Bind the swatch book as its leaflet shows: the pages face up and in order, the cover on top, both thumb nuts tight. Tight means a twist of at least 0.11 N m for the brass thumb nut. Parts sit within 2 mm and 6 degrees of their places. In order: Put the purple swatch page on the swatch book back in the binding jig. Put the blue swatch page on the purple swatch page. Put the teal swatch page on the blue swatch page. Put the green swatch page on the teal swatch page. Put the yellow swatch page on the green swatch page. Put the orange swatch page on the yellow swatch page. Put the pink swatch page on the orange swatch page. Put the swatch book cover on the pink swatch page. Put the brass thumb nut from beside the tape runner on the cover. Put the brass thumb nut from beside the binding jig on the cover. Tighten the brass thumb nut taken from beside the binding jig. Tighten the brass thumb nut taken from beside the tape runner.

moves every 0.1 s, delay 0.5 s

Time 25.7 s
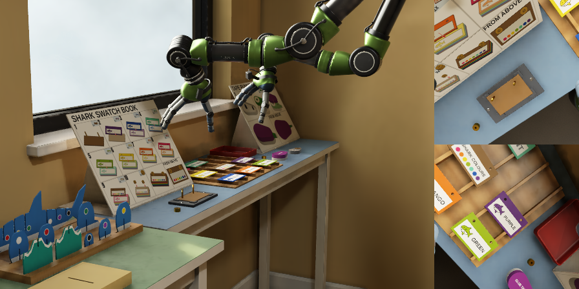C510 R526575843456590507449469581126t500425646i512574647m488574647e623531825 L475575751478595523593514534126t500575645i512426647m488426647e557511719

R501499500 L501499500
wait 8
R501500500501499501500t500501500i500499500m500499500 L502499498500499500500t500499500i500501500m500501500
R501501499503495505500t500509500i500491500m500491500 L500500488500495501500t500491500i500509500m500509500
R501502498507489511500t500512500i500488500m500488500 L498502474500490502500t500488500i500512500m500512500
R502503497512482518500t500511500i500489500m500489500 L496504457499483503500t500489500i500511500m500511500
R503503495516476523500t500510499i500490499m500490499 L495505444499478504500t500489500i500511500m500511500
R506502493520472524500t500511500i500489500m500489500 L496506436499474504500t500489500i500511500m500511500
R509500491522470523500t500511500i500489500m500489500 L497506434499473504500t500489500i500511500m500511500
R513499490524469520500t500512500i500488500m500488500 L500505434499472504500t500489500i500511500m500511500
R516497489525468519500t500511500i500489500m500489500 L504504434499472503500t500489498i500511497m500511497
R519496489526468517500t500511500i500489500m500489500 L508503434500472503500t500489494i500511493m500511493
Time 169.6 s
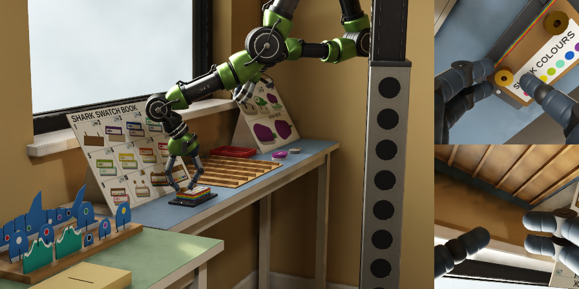C510 R513567833448585495520507402027t500478629i512521630m488522630e624516855 L473615726500600499595501532023t500521646i512481647m488481647e531515728

L500499500500436501500
L500499500500435501500
L500500500500436501500
L500500500500439501500
L500500500500443501500
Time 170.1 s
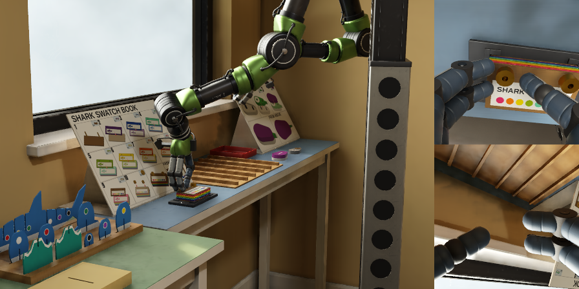C510 R513567833448585495520507402027t500478629i512521630m488522630e624516855 L472615727500600499524501597023t500521646i512481647m488481647e543520726

L500500499500448502500
L500501499499453502500
L501501499499459501500
L501501499499466501500
L500500500500478501500
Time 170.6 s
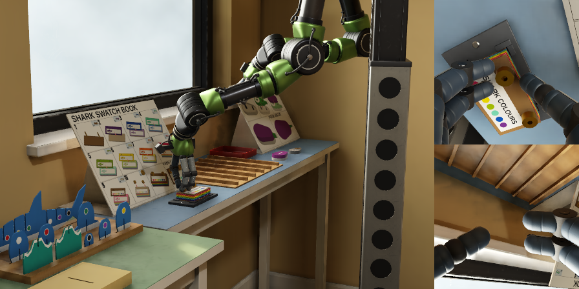C510 R513567833448585495520507402027t500478629i512521630m488522630e624516855 L472615727502600500434501575023t500521646i512481647m488481647e560523730

hold
hold
hold
hold
Lt500495500i500505500m500505500
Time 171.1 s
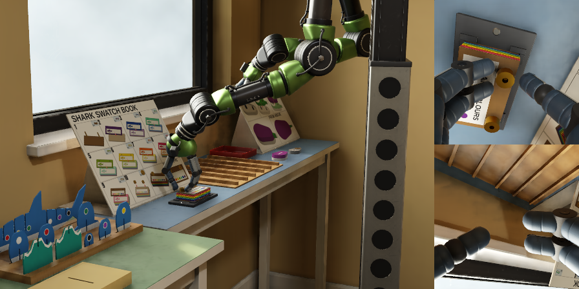C510 R513567833448585495520507402027t500478629i512521630m488522630e624516855 L472615726500600500403500525023t500521646i512481647m488481647e567523731

L501500500
Lt500495500i500505500m500505500
Lt500495500i500505500m500505500
Lt500495500i500505500m500505500
Lt500495500i500505500m500505500
Lt500500499i500506500m500501500
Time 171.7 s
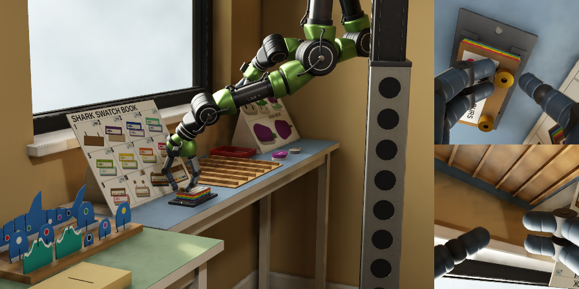C510 R513567833448585495520507402027t500478629i512521630m488522630e624516855 L472615727500600500403500523017t500518646i512483647m488484647e567523731

Lt500496498i500503498m500503498
Lt500491496i500506497m500506497
Lt500489496i500506497m500507497
Lt500491497i500505498m500505498
Lt500492497
L501499500500506500500t500493497
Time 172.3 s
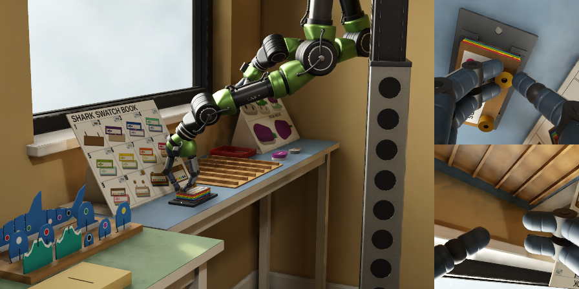C510 R513567833448585495520507402027t500478629i512521630m488522630e624516855 L472615727500600500403500523008t500514646i512489647m488488647e567523731

L501499500499516500500
L502500500500528500500
L501500500500537500500
L501500500501544501500t500492497i500506498m500506498
L501499501501550501500t500490496i500507497m500506498
L502499501500556500500m500507498
L502499500500560500500t500489496i500508497
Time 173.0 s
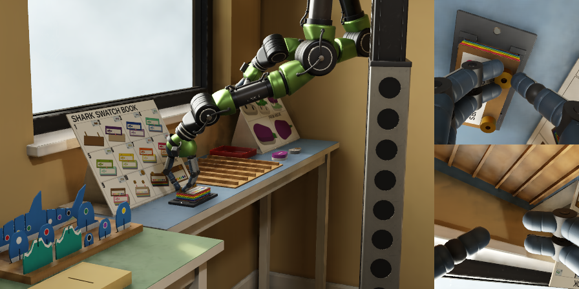C510 R513567833448585495520507402027t500478629i512521630m488522630e624516855 L472615727500600500406500534007t500513645i512489647m488489646e565523731

L502499500500564500500m500507497
L502499500501565499500
L502499500500566499500
L502499499500566499500
L502499499500566499500
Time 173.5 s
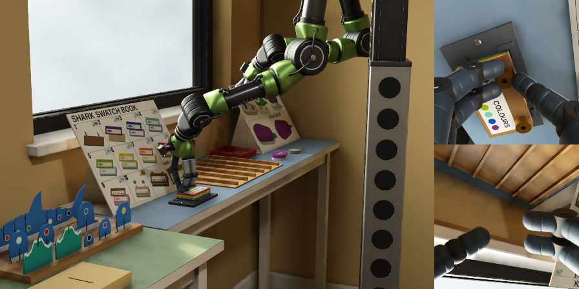C510 R513567833448585495520507402027t500478629i512521630m488522630e624516855 L472616727500600499453501588006t500513645i512489646m488489646e555522728

L502499499500565499500
L502499499499565499500
L502499498499566499500
L502499498499566499500
L501499498499566499500
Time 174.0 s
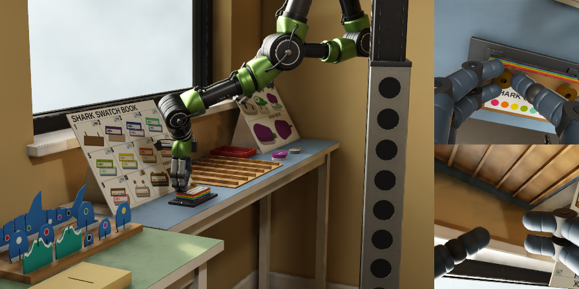C510 R513567833448585495520507402027t500478629i512521630m488522630e624516855 L472616727498600500550501587006t500512645i512489647m488489646e537518726

L501499499499566500500
L500499499499566500500
L500499499499565500500
L500500499499565500500
L501500499499565500500
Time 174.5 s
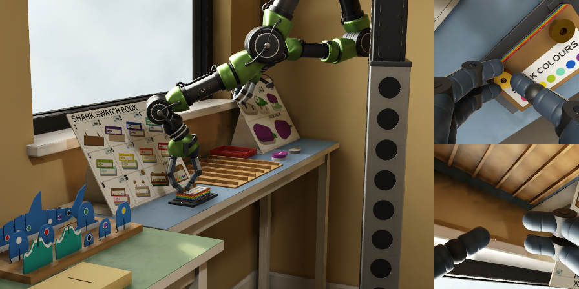C510 R513567833448585495520507402027t500478629i512521630m488522630e624516855 L473616726499600501600501504006t500512645i512489647m488489646e529515730

L501500500499566501500
L501500500499566501500
L501500500500566501500
L501500500500564500500
L501500500500560501500
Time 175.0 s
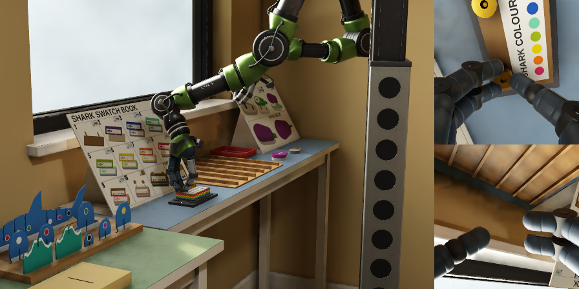C510 R513567833448585495520507402027t500478629i512521630m488522630e624516855 L472616726500600501556501417006t500512645i512489647m488489646e540519734

L501500500500555501500
L501500500500550501500
L501500501501545501500
L501500501501539501500
L501500500501528501500
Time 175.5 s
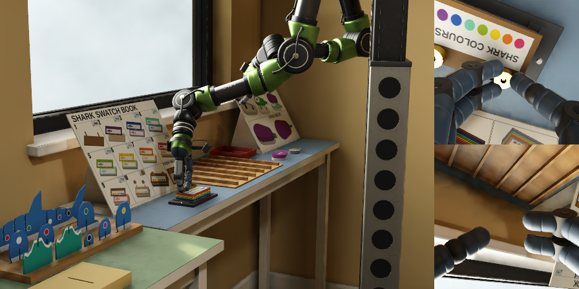C510 R513567833448585495520507402027t500478629i512521630m488522630e624516855 L472616726501600500460501408006t500512645i512489647m488489646e557523733

L501500500501515501500
hold
hold
hold
hold
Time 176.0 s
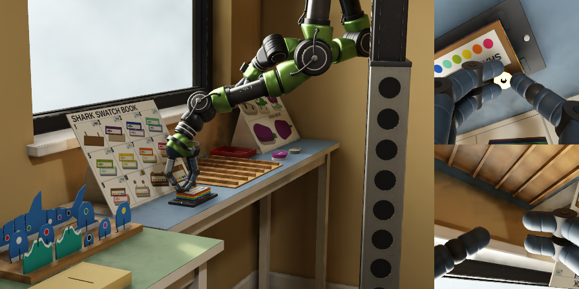C510 R513567833448585495520507402027t500478629i512521630m488522630e624516855 L472616726501600499409501458006t500512645i512489647m488489646e566523732

hold
L501499500t500493497i500507497m500506498
Lt500498499i500502499m500502499
L501498500t500501500i500499500m500499500
L501498500500499501500t500502500i500498500m500498500
L502498500500490500500t500503500i500497500m500497500
L502498499500478500500t500504500i500496500m500496500
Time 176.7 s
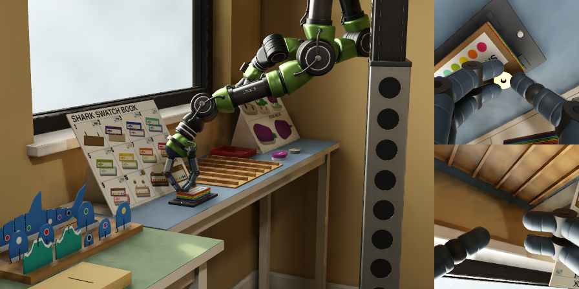C510 R513567833448585495520507402027t500478629i512521630m488522630e624516855 L472616726500600500406500465007t500512645i512489647m488488646e566523732

L501498499500467500500t500506500i500494500m500494500
L500498499500459500500i500495500
L500498499499453500500
L500498499499447500500t500501500
L501498499499442500500
L501498500500438500500
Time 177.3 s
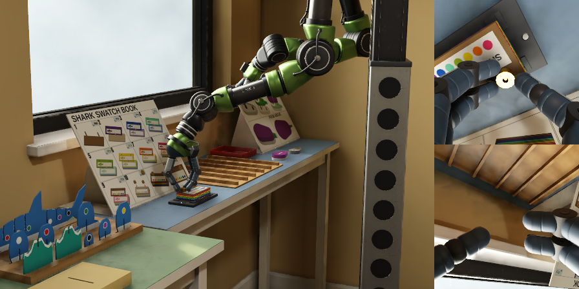C510 R513567833448585495520507402027t500478629i512521630m488522630e624516855 L472615726500600501416501445017t500518645i512484647m488484647e565523732

L502499500500435500500
L502499500500434499500
L502499500500434499500
L502499501500435499500
L502499501501435499500
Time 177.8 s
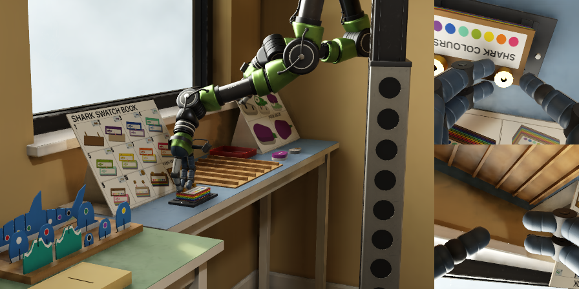C510 R513567833448585495520507402027t500478629i512521630m488522630e624516855 L472615726499600500483500401023t500521645i512481647m488481647e553522734

L502499501501435499500
L501498501501434499500
L501499502501434499500
L501499501501434499500
L501499501502434500500
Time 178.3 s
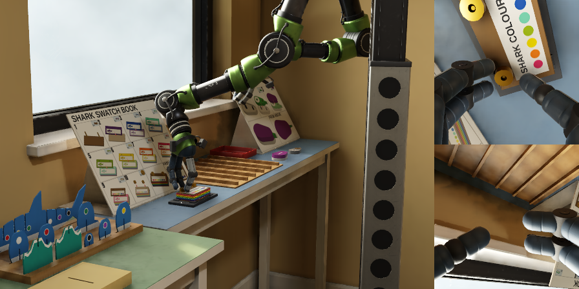C510 R513567833448585495520507402027t500478629i512521630m488522630e624516855 L473615726498600499575501433023t500521645i512481647m488481647e536517734

L500498501501434500500
L500499501501435500500
L501500501501435500500
L500499500501435501500
L500499500501434501500
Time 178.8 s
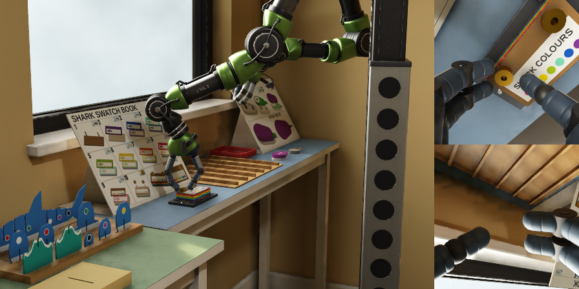C510 R513567833448585495520507402027t500478629i512521630m488522630e624516855 L473615726500600499596501528023t500521645i512481647m488481647e531515728

L500499500501434501500
L500500500500434501500
L500500500500435501500
L500500500500438501500
L500500500500442501500
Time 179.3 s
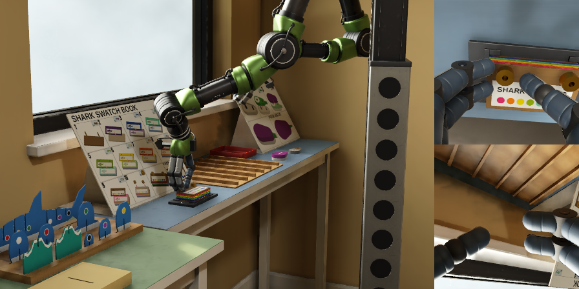C510 R513567833448585495520507402027t500478629i512521630m488522630e624516855 L472614727500600499527500596023t500521645i512481647m488481647e543519726

L500500499499447502500
L500500499499452502500
L500501499499458501500
L500501499499466501500
L500500500500478501500
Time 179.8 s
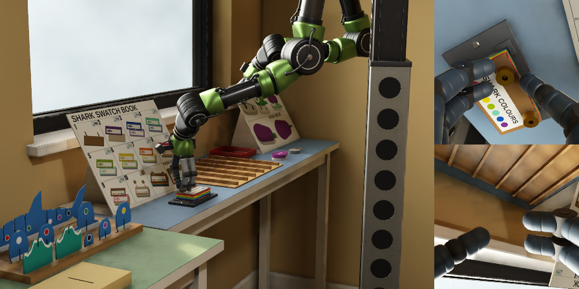C510 R513567833448585495520507402027t500478629i512521630m488522630e624516855 L472615727502600500435501576023t500521645i512481647m488481647e559523730

hold
hold
hold
hold
Lt500495500i500505500m500505500
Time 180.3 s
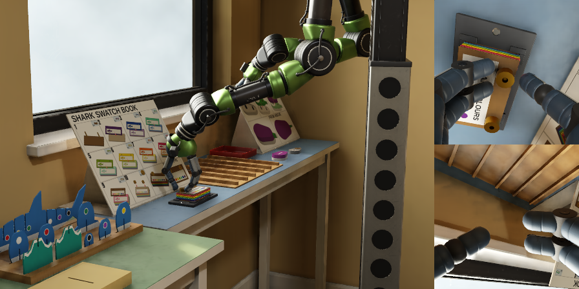C510 R513567833448585495520507402027t500478629i512521630m488522630e624516855 L472615726501600500403500526023t500521645i512481647m488481647e566523731

hold
L501500500t500495500i500505500m500505500
Lt500495500i500506500m500505500
Lt500495500i500506500m500505500
Lt500499500i500506500m500505500
Lt500499500i500501500m500501500
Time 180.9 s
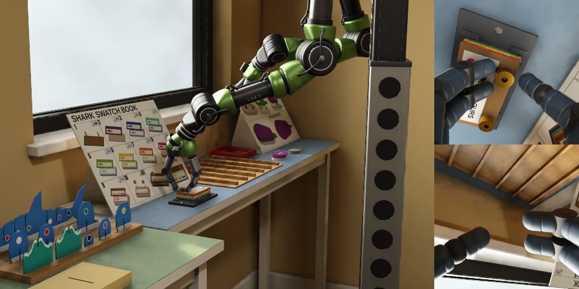C510 R513567833448585495520507402027t500478629i512521630m488522630e624516855 L472615727500600500403500523017t500517646i512484647m488483647e567523731

Lt500495498i500504498m500503498
Lt500490496i500506497m500506497
Lt500487494i500508496m500508496
hold
Lt500489496i500508497m500508497
L501499500500506500500t500490496
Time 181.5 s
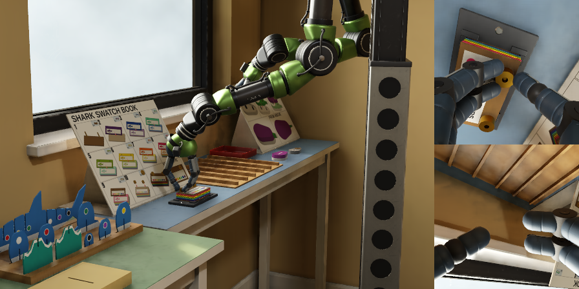C510 R513567833448585495520507402027t500478629i512521630m488522630e624516855 L472615727500600500403500523008t500514646i512489647m488488647e567523731

L501499500500516500500
L501500500500527500500
L501500500500537501500
L501500500500544501500
L502499500500550500500
L502499500500556500500
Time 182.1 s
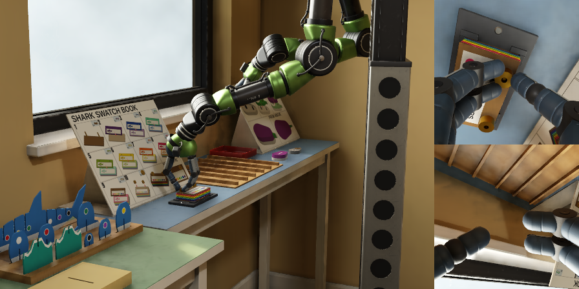C510 R513567833448585495520507402027t500478629i512521630m488522630e624516855 L472615727500600500404500527006t500512645i512489647m488489646e566523731

L502499500500561500500
L502500500501564500500
L502499500501565499500
L502499500500565499500
L502499499500566499500
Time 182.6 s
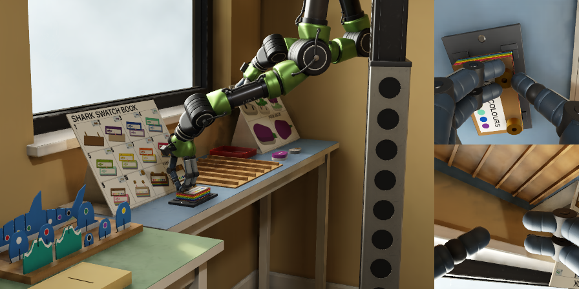C510 R513567833448585495520507402027t500478629i512521630m488522630e624516855 L472615727500600499438501578006t500513645i512490647m488489646e558523729

L502499499500566499500
L502499499500566499500
L502499499499566499500
L502499499499566499500
L502499499499566499500
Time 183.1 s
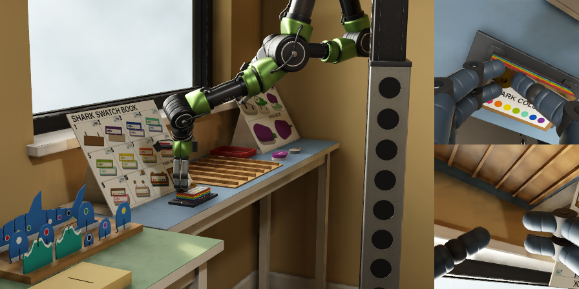C510 R513567833448585495520507402027t500478629i512521630m488522630e624516855 L472616727498600500531501595006t500512645i512490647m488489646e541519726

L502499498498566499500
L501499498498566500500
L501499498498566500500
L501500499499566500500
L501500499499565500500
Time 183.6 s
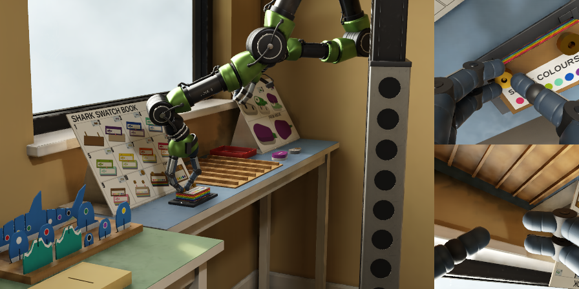C510 R513567833448585495520507402027t500478629i512521630m488522630e624516855 L473616727499600501597501524006t500512645i512490647m488489646e530515729

L500500499499565500500
L500500499499566500500
L500500500499566501500
L500500500499566501500
L500500500499564501500
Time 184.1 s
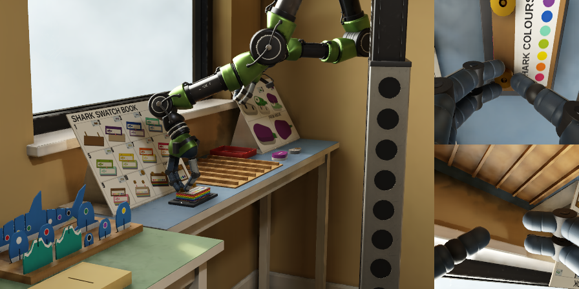C510 R513567833448585495520507402027t500478629i512521630m488522630e624516855 L473616726500600501571501430006t500512645i512490647m488489646e537518734

L501500500500561501500
L501500500500556501500
L501500500500551502500
L501500501501544502500
L501500500501538501500
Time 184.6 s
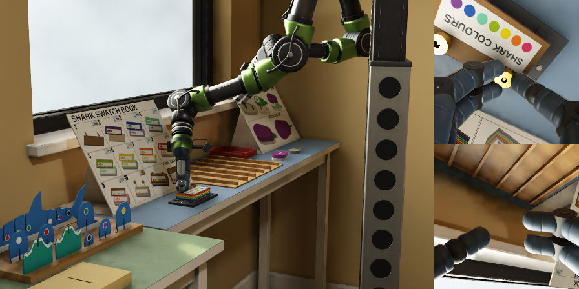C510 R513567833448585495520507402027t500478629i512521630m488522630e624516855 L472616726501600500479501402006t500512645i512490647m488489646e554522733

L501500500501528501500
L501500500500516501500
hold
hold
Li500509496
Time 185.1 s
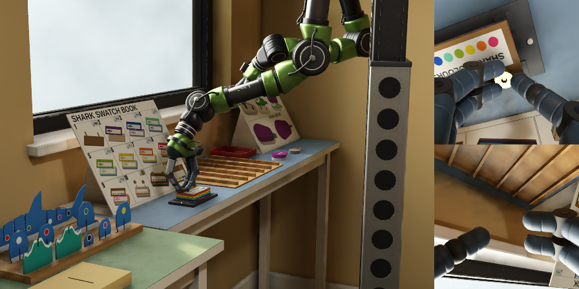C510 R513567833448585495520507402027t500478629i512521630m488522630e624516855 L472616726501600500415501448006t500512645i512490647m488489646e565523732

hold
Lt500495498i500504498m500503499
L501499500t500499500i500500501m500501500
Lt500501500i500498500m500499500
Lt500503500i500497500m500497500
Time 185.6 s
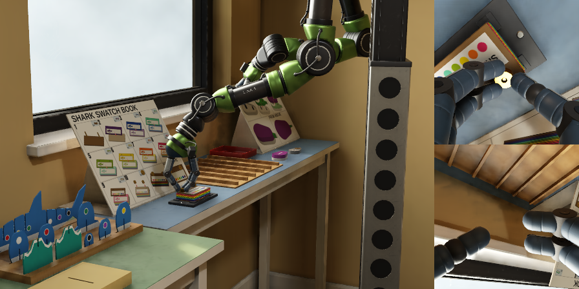C510 R513567833448585495520507402027t500478629i512521630m488522630e624516855 L472616726500600499406500465006t500513645i512490646m488489646e567523732

Lt500504500i500496500m500496500
Lt500506500i500492500m500493500
hold
hold
hold
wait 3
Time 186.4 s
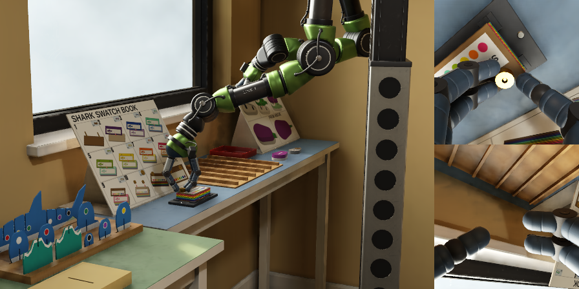C510 R513567833448585495520507402027t500478629i512521630m488522630e624516855 L472615726500600500406500465020t500519645i512482647m488482646e567523732

L501499500501494500500
L501498499501484500500
L501498499500472500500
L501498499499463500500
L501498499499456500500
L501498499499450500500
L501498499500445500500
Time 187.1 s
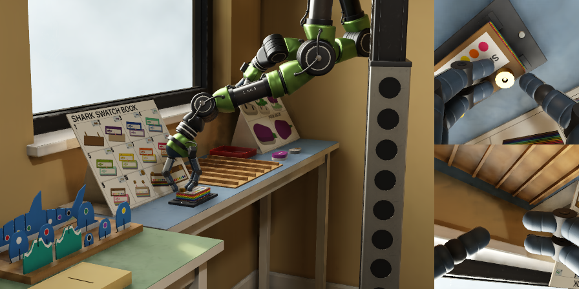C510 R513567833448585495520507402027t500478629i512521630m488522630e624516855 L472615726500600501409500458023t500521645i512480647m488481646e566523732

L501498500500440500500
L501499500500437500500
L501499500499435499500
L502499500500434499500
L502499500500434499500
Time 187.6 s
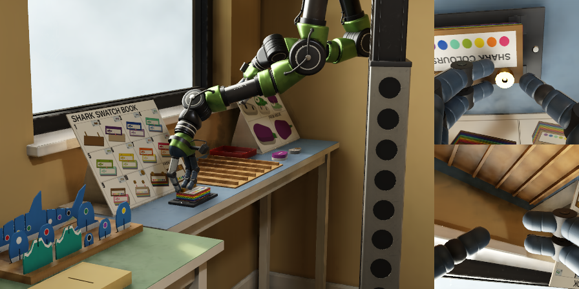C510 R513567833448585495520507402027t500478629i512521630m488522630e624516855 L472615726500600501456500410023t500521645i512480647m488481646e558523733

L502499501501434499500
L502499501501434499500
L502498501501434499500
L502499501501435499500
L501499501501435499500
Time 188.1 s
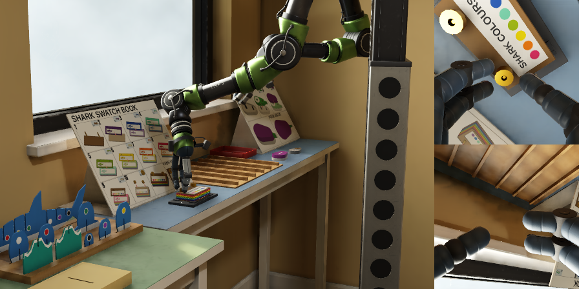C510 R513567833448585495520507402027t500478629i512521630m488522630e624516855 L472615726499600500551501414023t500521645i512480647m488481646e541519734

L500499501501435499500
L500499501501434500500
L500499501501434500500
L501499501501434500500
L501499501501435500500
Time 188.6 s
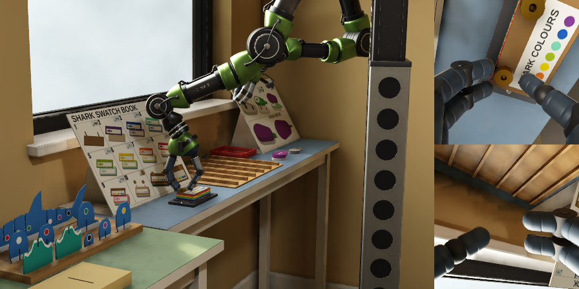C510 R513567833448585495520507402027t500478629i512521630m488522630e624516855 L473615726499600499600501498023t500521645i512480647m488481646e530515730

L501499501501435501500
L500499500500435501500
L500500500500434501500
L500500500500434501500
L500500500500436501500
